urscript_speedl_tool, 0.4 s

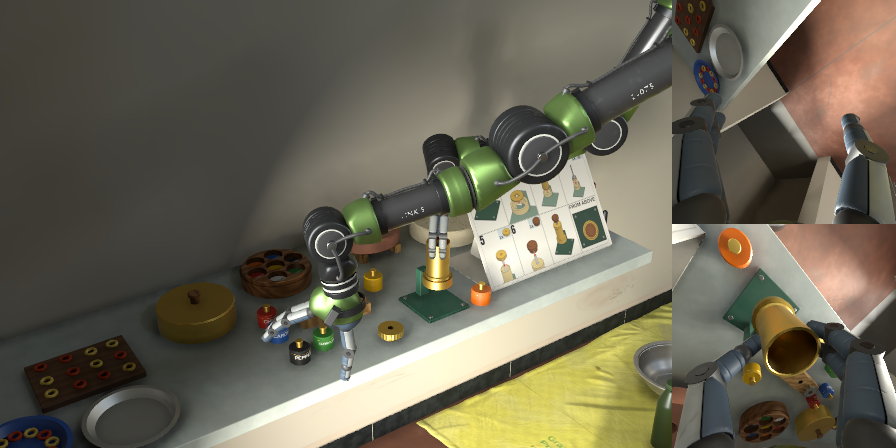R 201 906 1645, -5 97 -26, -16 -26 -95, 46, tips 0 -31 144, 12 32 146, -12 32 146. L -80 821 1142, -46 88 11, 86 48 -20, 126, tips 0 75 145, 12 -74 147, -12 -74 147. Base. Camera 1061, -2 45 89, 100 4 0

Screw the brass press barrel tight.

speedl(in_tool([0.005, 0.002, 0.001, 0.00, -0.54, 2.02]), a=5) # right
rq_move(193) # right
set_thumb([0.000, -0.003, 0.003]) # right
set_index([0.000, 0.003, 0.001]) # right
set_middle([0.000, 0.003, 0.001]) # right
speedl(in_tool([0.000, 0.000, 0.000, 0.00, 0.00, 0.00]), a=5) # left
rq_move(0) # left
set_thumb([0.000, 0.000, 0.000]) # left
set_index([0.000, 0.000, 0.000]) # left
set_middle([0.000, 0.000, 0.000]) # left
set_base([0.000, 0.000, 0.000])
